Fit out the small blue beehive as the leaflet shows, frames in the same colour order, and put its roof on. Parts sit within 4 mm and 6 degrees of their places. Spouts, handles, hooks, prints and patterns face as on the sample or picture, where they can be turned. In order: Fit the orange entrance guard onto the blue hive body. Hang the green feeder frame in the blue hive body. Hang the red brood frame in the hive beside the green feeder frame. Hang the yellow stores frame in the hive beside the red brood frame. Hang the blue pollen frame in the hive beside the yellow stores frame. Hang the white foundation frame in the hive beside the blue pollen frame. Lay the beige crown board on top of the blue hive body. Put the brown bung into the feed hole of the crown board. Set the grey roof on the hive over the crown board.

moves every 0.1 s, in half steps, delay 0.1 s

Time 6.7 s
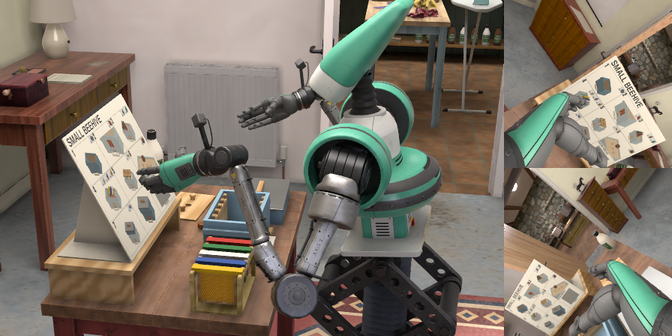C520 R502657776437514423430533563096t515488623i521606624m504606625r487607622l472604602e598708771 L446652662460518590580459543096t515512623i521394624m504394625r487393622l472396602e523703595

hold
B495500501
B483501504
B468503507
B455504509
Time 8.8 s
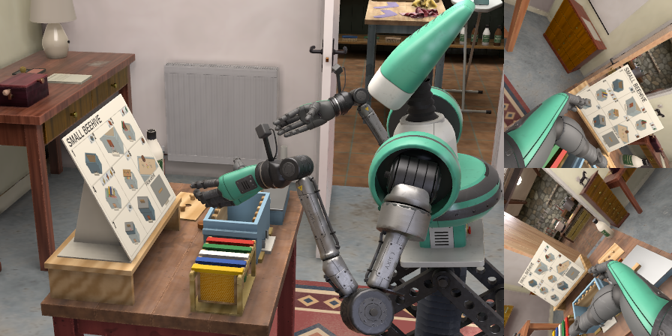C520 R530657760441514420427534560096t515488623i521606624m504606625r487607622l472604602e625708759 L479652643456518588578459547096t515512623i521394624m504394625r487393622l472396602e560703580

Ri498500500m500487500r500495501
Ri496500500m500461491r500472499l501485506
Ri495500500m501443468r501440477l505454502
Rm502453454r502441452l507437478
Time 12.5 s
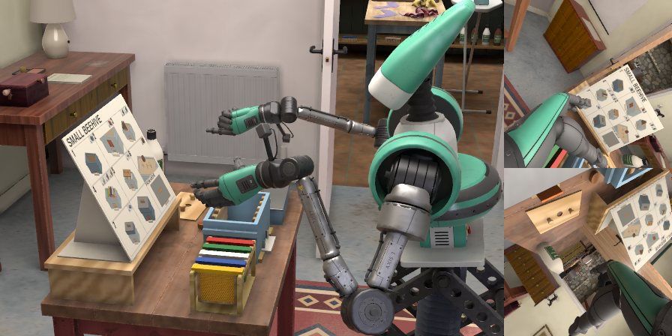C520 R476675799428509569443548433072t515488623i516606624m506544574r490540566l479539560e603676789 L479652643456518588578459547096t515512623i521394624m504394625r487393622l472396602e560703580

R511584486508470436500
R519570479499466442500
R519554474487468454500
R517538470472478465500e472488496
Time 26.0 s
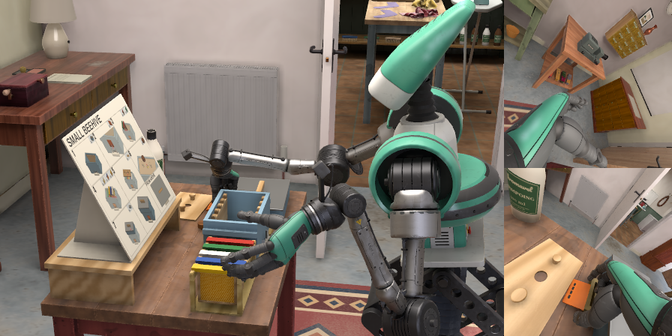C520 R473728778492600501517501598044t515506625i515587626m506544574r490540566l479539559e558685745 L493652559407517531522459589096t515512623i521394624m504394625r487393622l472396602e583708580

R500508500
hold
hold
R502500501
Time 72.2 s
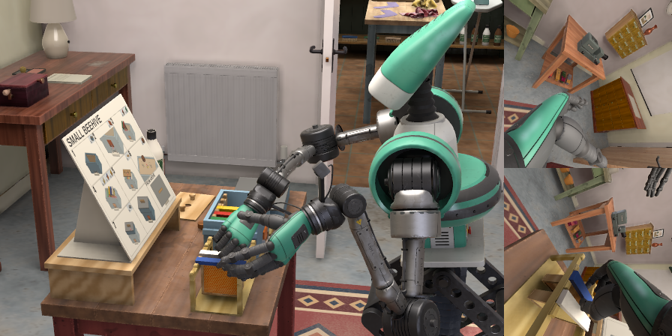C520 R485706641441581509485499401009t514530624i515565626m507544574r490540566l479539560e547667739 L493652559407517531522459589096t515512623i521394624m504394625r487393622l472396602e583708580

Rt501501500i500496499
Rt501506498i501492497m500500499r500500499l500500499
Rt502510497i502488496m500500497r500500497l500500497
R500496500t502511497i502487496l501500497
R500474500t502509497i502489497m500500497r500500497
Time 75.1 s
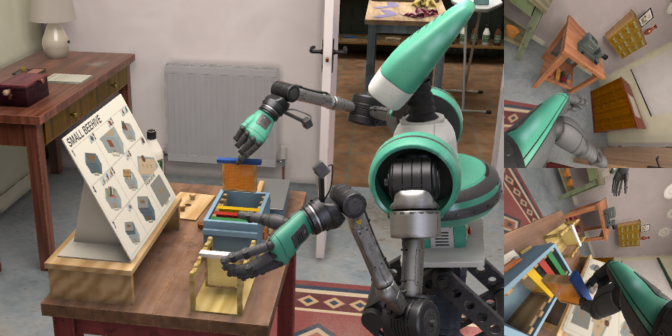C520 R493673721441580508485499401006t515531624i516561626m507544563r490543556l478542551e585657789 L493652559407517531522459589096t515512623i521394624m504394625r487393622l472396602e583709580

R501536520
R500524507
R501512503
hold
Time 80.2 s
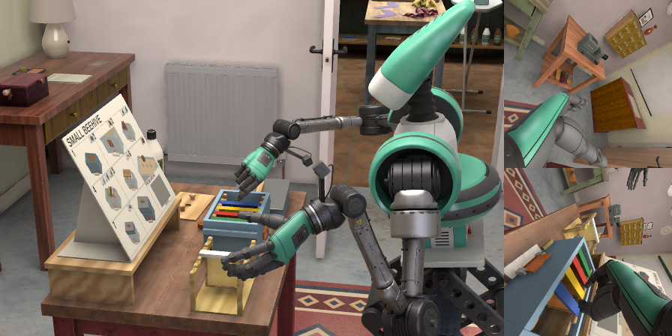C520 R493698720439579508483497401013t514527624i515568625m506543567r490542558l479539553e593665790 L493652559407517531522459589096t515512623i521394624m504394625r487393622l472396602e583709580

R488496404m500499503r500499503l500500502
R488498400m500500502r500500502l500500502
R489498398m500500502
R488498400499500497500r500500502
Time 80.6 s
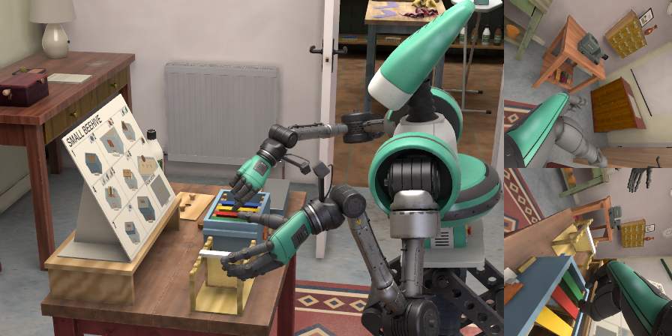C520 R491697699440580508484498401012t515528624i515567625m506542571r490541563l479539557e579669783 L492652559407517531522459589096t515512623i521394624m504394625r487393622l472396602e583709580

R488498400m500501502r500500502l500500502
R489498398
R489500398500500500500r500499501e442504432
R488498400m500501501r500499501
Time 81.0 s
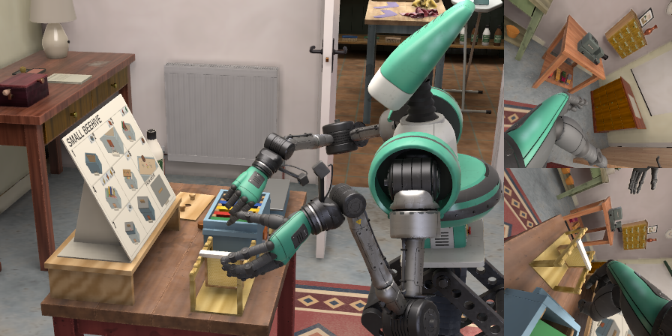C520 R489697677442581508484498401012t515527624i515567625m506543573r490541565l478539559e565672769 L492652559407517531522459589096t515512623i521394624m504394625r487393622l472396602e583709580

R488498400500500500500
R491504406
R491510418501498498500
R493516441
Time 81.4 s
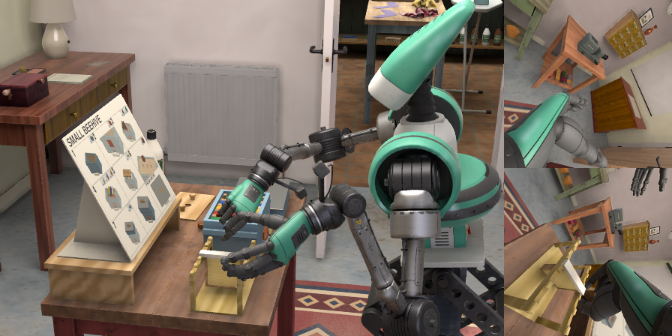C520 R486697656442581508484499401012t515527624i515567625m506543574r490540566l478539559e554673752 L492652559407517531522459589096t515512623i521394624m504394625r487393622l472396602e583708580

R498520470
R499518490
R501510498
R500504500
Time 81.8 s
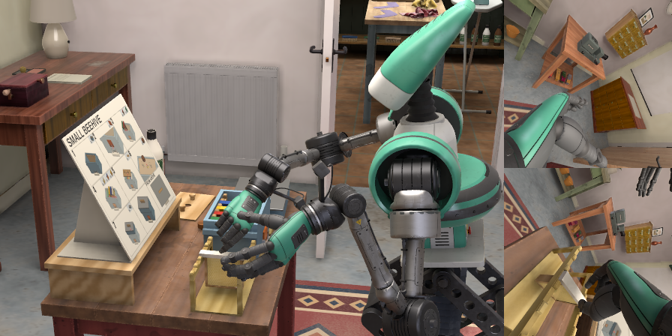C520 R486701650443582508484499401012t515527624i515566625m506543574r490540566l478539559e552674745 L493652559407517531522459589096t515512623i521394624m504394625r487393622l472396602e583708580

R500502500
hold
hold
hold
R501510503
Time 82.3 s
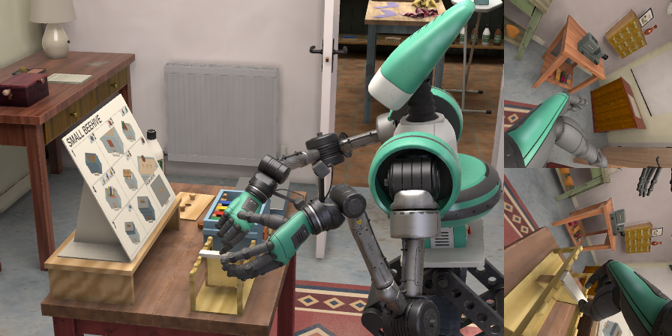C520 R486702650443581508485499401012t515527624i515566625m506543574r490540566l478539559e552674745 L492652559407517531522459589096t515512623i521394624m504394625r487393622l472396602e583708580

R502520504
R501522503
R500518500
R500512500
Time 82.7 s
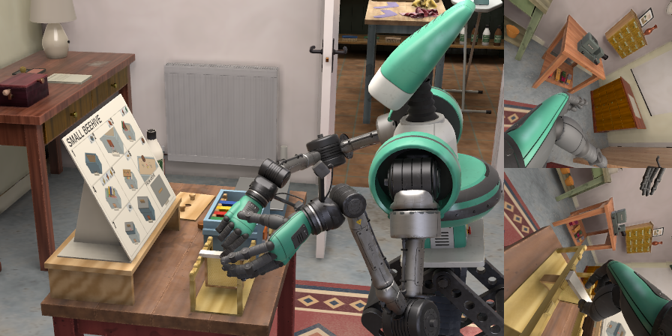C520 R486705650443581508485499401012t515527624i515566625m506543574r490540566l478539559e553676745 L493652559407517531522459589096t515512623i521394624m504394625r487393622l472396602e583709580

hold
hold
R502498501
Rt500503500i500497500
Rt500505500i500495500
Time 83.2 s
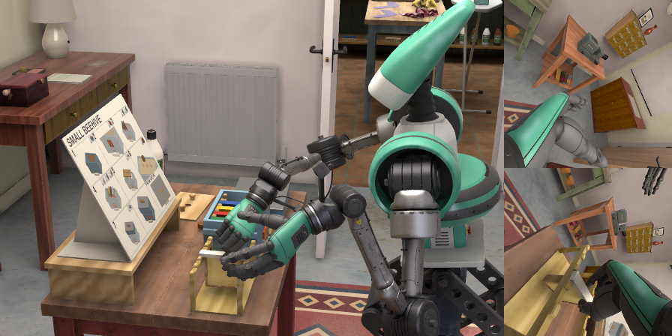C520 R486706650443581508485499401012t515528624i515566625m506543574r490540566l478539559e553676745 L492652559407517531522459589096t515512623i521394624m504394625r487393622l472396602e583708580

Ri500495500
Rt500504500i500494500
Rt500502499i500497499
Rt500506498i501493498m500500499r500500499l501500499
Rt501510497i502489496m500500497r500500497l501500497
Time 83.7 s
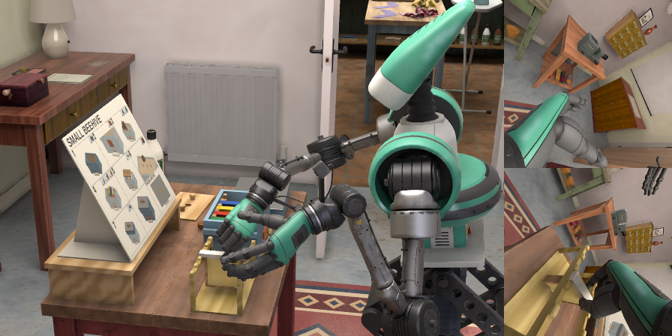C520 R486706650443581508485499401007t515531624i515563626m506544574r490540566l478539559e553676745 L493652559407517531522459589096t515512623i521394624m504394625r487393622l472396602e583708580

Rt501511497i502488496
R500494500t501511497i502488496m500500497r500500497
R500474500m500500497r500500497l501501498
R500448500m500500497l501501498
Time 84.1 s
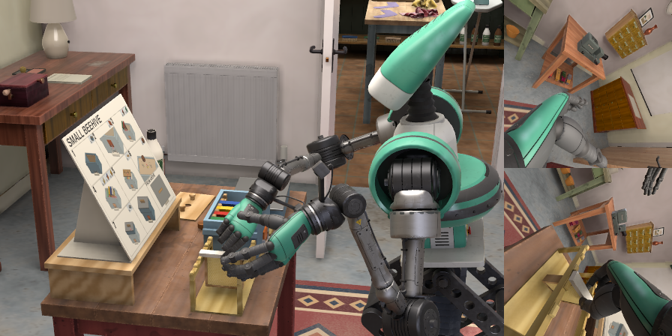C520 R486706650443582508484499401006t515532624i515562625m506544571r491540563l479539556e553676745 L492652559407517531522459589096t515512623i521394624m504394625r487393622l472396602e583709580

R501426498t501512497m500500497r500500497l500501498
R500412500
R502406501m500500497r499500497l500500498e482452498
R501406506e484450499
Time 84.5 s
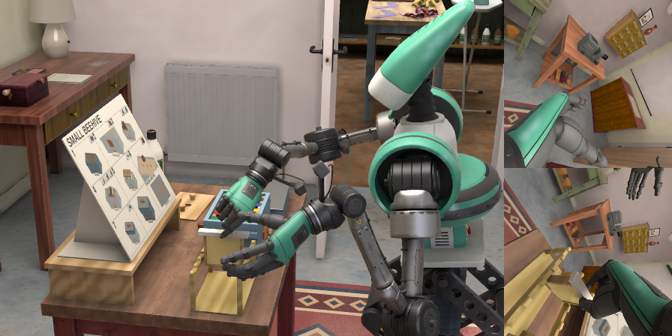C520 R486689650443581508485499401006t515532624i516562625m507544567r491540560l479540554e550670745 L492652559407517531522459589096t515512623i521394624m504394625r487393622l472396602e583708580

R501406513m500500497r500501498l500501498e486452503
R502408523
R504412538
R506420554m500501498r499501499l500501499
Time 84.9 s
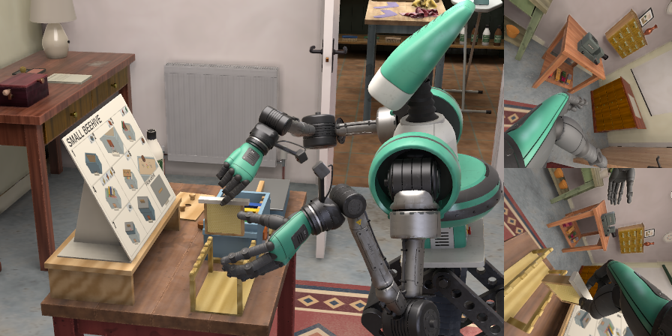C520 R486669654442581508485499401006t515532624i516562625m507544564r490541557l479541552e547660746 L492652559407517531522459589096t515512623i521394624m504394625r487393622l472396602e583709580

R509438575
R511460593
R512484603r500502499
R513504609
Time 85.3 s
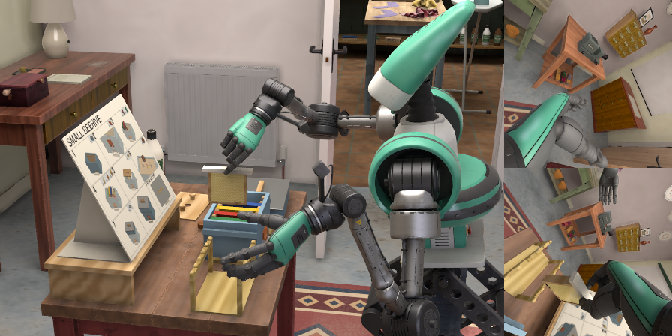C520 R488658671442581508485499401006t515532624i516562625m507545563r490542557l478542551e551656756 L493652559407517531522459589096t515512623i521394624m504394625r487393622l472396602e583709580

R515518610
R513522609
R512524610
R512524610e571510563
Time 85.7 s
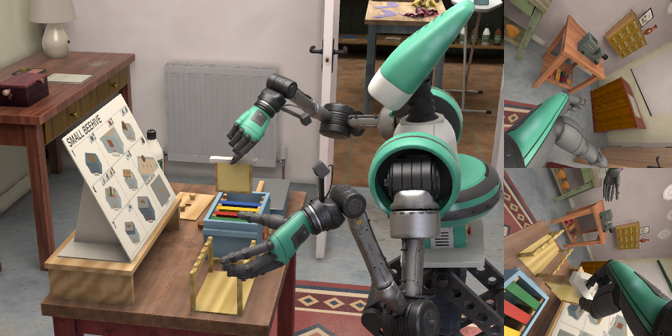C520 R491661695442581508485499401006t515532624i516562625m507545562r490543556l478542551e562660772 L493652559407517531522459589096t515512623i521394624m504394625r487393622l472396602e583709580

R514524607
R512524603501500498500
R512530596
R512534589
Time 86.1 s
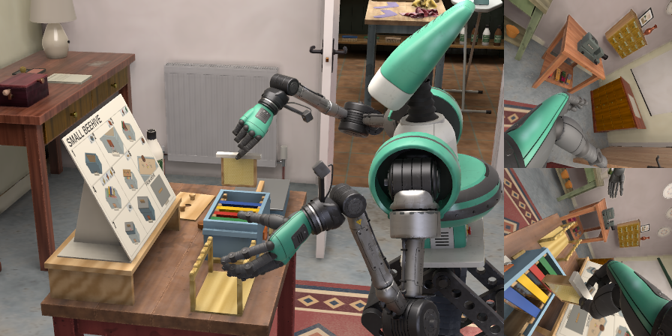C520 R493667718442581508485499401006t515532624i516562625m507545562r490543556l478542551e578663784 L493652559407517531522459589096t515512623i521394624m504394625r487393622l472396602e583709580

R510542578
R507548564
R505544541
R501536520
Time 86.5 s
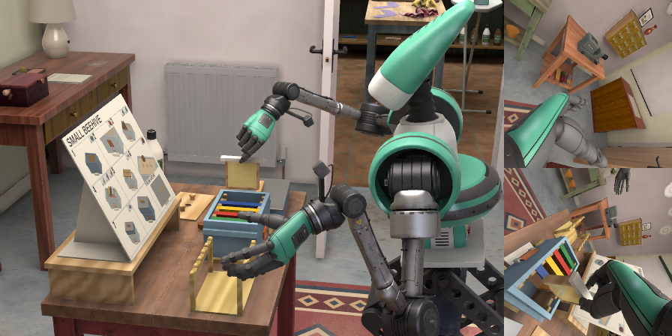C520 R495676733442581508485499401006t515532624i516562625m507545562r490543556l478542551e591665790 L493652559407517531522459589096t515512623i521394624m504394625r487393622l472396602e583709580

R500524507
R502510501
R502502501
hold
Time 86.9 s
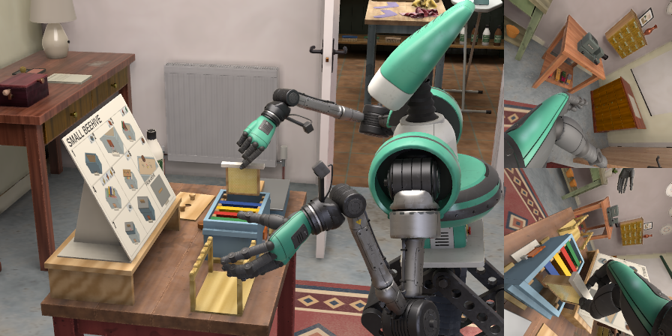C520 R495680735442581508485499401006t515532624i516562625m507545562r490543556l478542551e595666790 L492652559407517531522459589096t515512623i521394624m504394625r487393622l472396602e583709580

R500500500
hold
hold
hold
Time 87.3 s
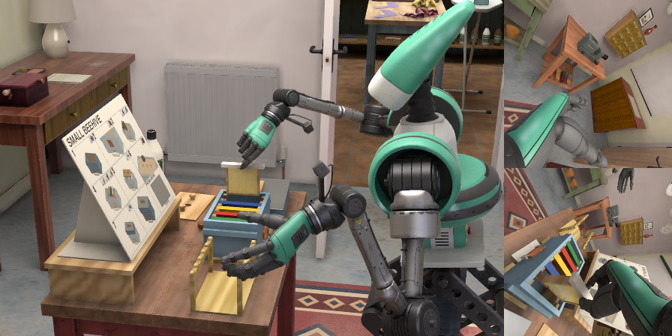C520 R495681735443581508485499401006t515532624i516562625m507545562r490543556l478542551e595666790 L492652559407517531522459589096t515512623i521394624m504394625r487393622l472396602e583709580

R500514500503502499500
R500532500504502500500
R501548498507502500500
R501560498510502499500
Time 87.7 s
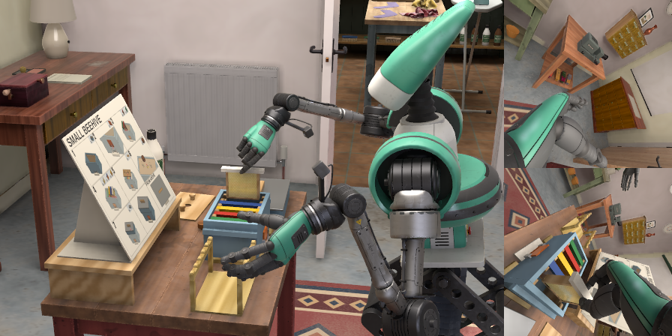C520 R495685735443581511484501401006t515532624i516562625m507545562r490543556l478542551e595667790 L493652559407517531522459589096t515512623i521394624m504394625r487393622l472396602e583709580

R499564497513500499500
R499562497513500499500
R501548498510500499500
R502532497506500499500
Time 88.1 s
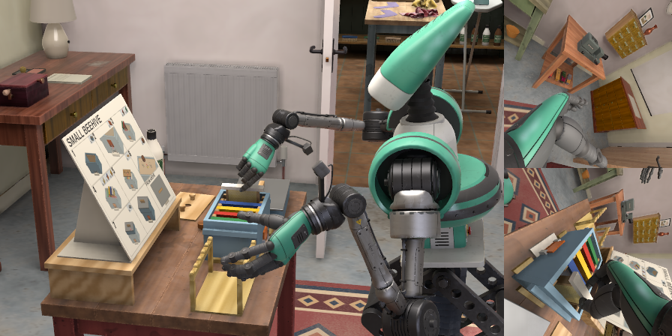C520 R495699735444580518483510402006t515532624i515562625m507545562r490543556l478542551e596670789 L492652559407517531522459589096t515512623i521394624m504394625r487393622l472396602e583709580

R501516498503500499500
hold
R500502500
hold
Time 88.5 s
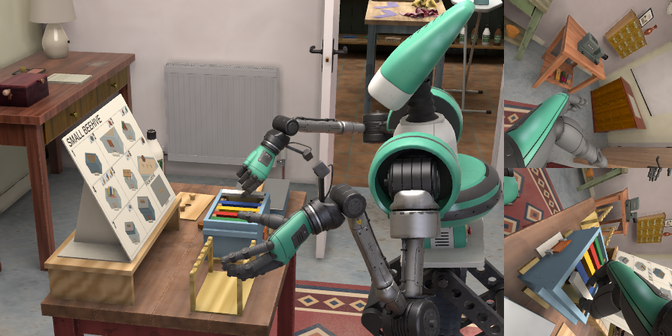C520 R495702735444580520483512402006t515532624i515562625m507545562r490543556l478542551e596671789 L493652559407517531522459589096t515512623i521394624m504394625r487393622l472396602e583709580

R500500500501500498500
hold
hold
R502506501
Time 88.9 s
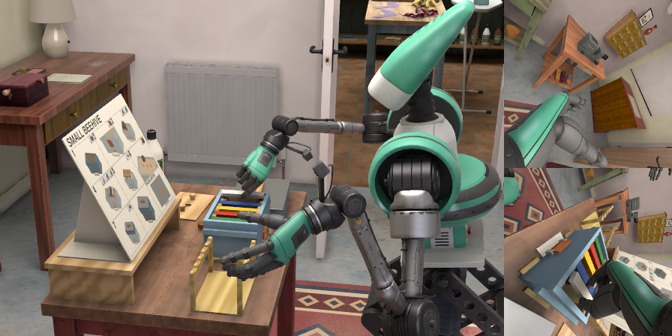C520 R495702735444581520483513402006t515532624i516562625m507545562r490543556l478542551e595671789 L492652559407517531522459589096t515512623i521394624m504394625r487393622l472396602e583709580

R502514501
R502518501e506498502
R500516500
R500508500
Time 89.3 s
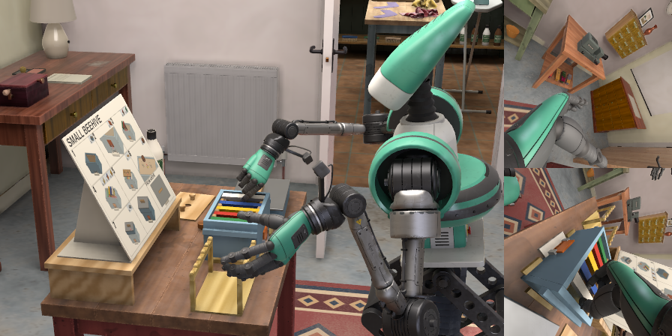C520 R495705735444581520483513402006t515532624i515562625m507545562r490543556l478542551e596672789 L492652559407517531522459589096t515512623i521394624m504394625r487393622l472396602e583709580

R500506500
hold
hold
hold
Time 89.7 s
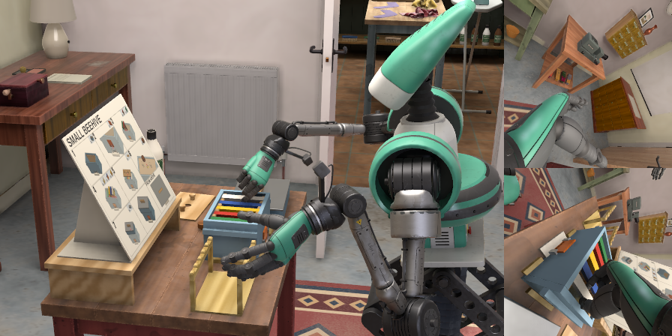C520 R495706735444581520483513402006t515532624i515562625m507545562r490543556l478542551e596672789 L493652559407517531522459589096t515512623i521394624m504394625r487393622l472396602e583708580

hold
hold
hold
hold
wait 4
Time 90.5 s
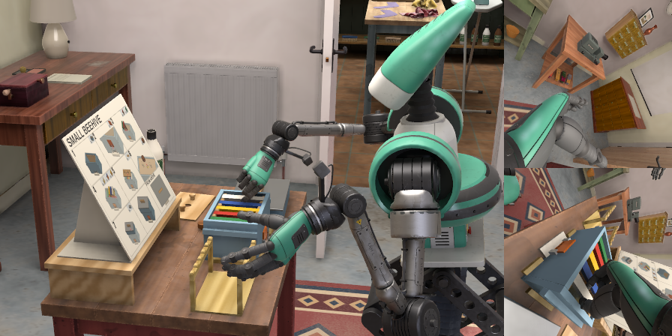C520 R495706735444581520483513402006t515532624i515562625m507545562r490543556l478542551e596672789 L493652559407517531522459589096t515512623i521394624m504394625r487393622l472396602e583708580

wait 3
Rt502512496i502490497
hold
hold
Rt501508498i501493498
Rt500502500i500498500
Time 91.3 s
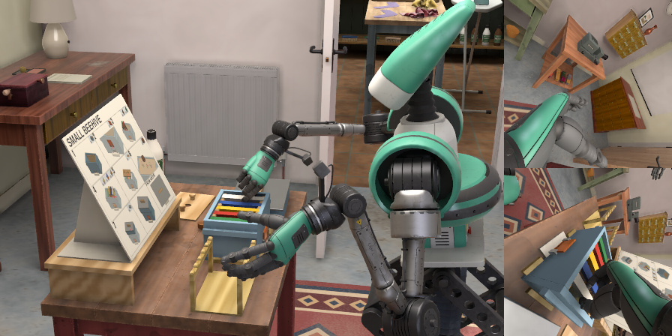C520 R495706735444581520483512402006t516532624i516562625m507545562r490543556l478542551e596672789 L493652559407517531522459589096t515512623i521394624m504394625r487393622l472396602e583708580

Rt500499500i500501500
R500502500502500501500t500498500i500501500
Rt500497500i500502500
R502502501500500500500t500497500i500503500
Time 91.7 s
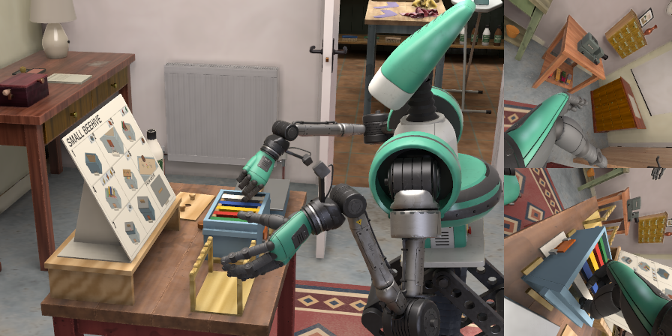C520 R495706735444580520483513402007t515532624i515563626m507545562r490543556l478542551e596672789 L493652559407517531522459589096t515512623i521394624m504394625r487393622l472396602e583708580

Rt500496500
Rt500495501i500504500
Rt500494501
hold
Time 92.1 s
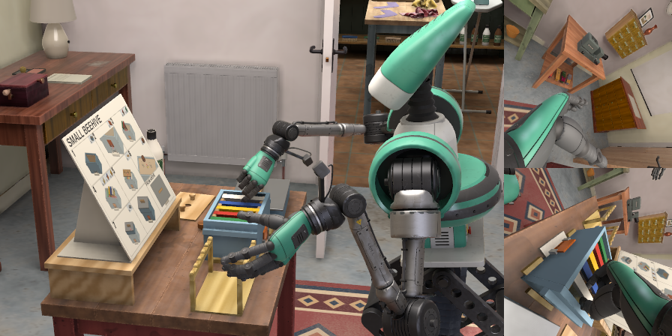C520 R495706735444580520483513402007t515532624i516563625m507545562r490543556l478542551e597672789 L493652559407517531522459589096t515512623i521394624m504394625r487393622l472396602e583708580

R500498500t500493501i499505501
R500482500t500492501i499506501
R500466500
R502452501t500494501i500501500
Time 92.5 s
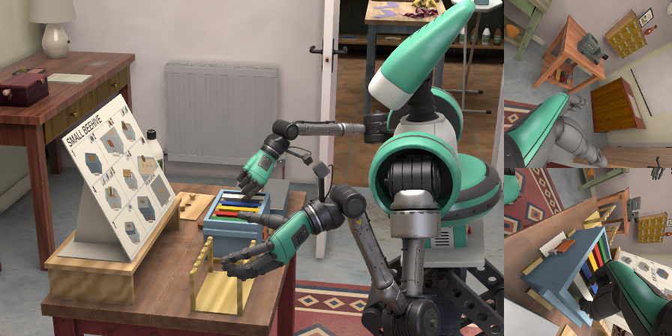C520 R495704735444580520483513402011t515529624i515566625m507545562r490543556l478542551e596671789 L493652559407517531522459589096t515512623i521394624m504394625r487393622l472396602e583708580

R502450501t501500500i500498500m500499503r500498502l500499502
R500456500t500503500m500499506r500497504l501498503
R498470499r500498506l501498506
R500486500l500500504
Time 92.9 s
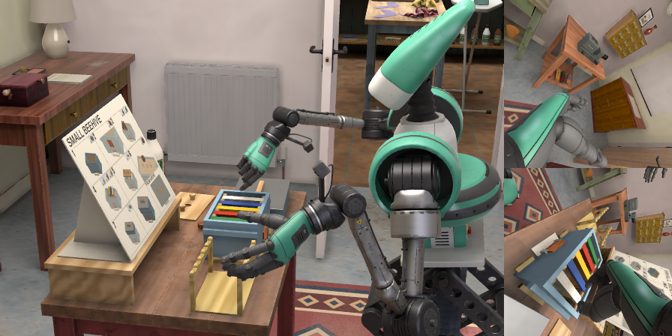C520 R495695735444580520483513402015t515525625i515567626m507544565r490541558l478541553e595669789 L493652559407517531522459589096t515512623i521394624m504394625r487393622l472396602e583708580

Rm500500502r500500503l500499503
Rm500500502r500500502l500500502
Rr500500502
Rm499500502r500500502l500500502
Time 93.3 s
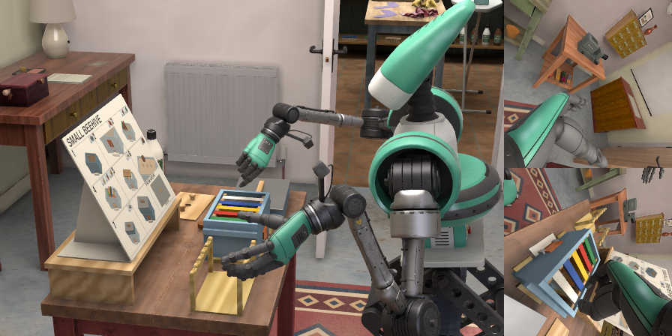C520 R495693735444580520483513402013t515527625i515567626m507544569r490540563l478539557e594668789 L493652559407517531522459589096t515512623i521394624m504394625r487393622l472396602e583708580

Rm499500502r500500502 B500499503
Rm500500502r500500502 B501495511
Rm500500502l501500501 B502489524
Rm500500502 B503483536
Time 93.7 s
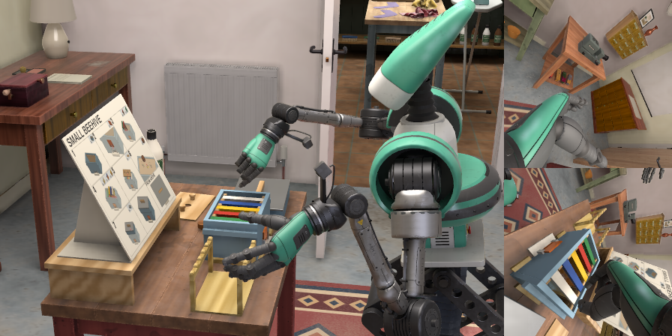C520 R494693734444580520485513402013t515527625i515567626m506543571r490540565l478539559e593668790 L494652558406517530521459589096t515512623i521394624m504394625r487393622l472396602e584708580

Rm500500502 B504478547
Rm500500502 B505474556
B506471565
B507468571
